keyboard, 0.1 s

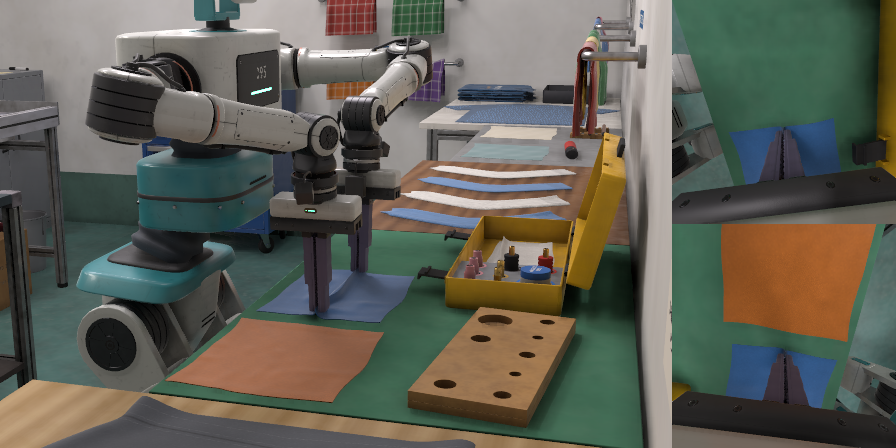R -28 444 1343, 2 100 6, -96 0 29, 3. L 38 444 1549, -2 100 -7, 95 0 -30, 3. Base. Camera 1265, 0 23 97, 100 1 0

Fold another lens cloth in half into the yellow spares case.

R> r11 x3 L> r11 x3
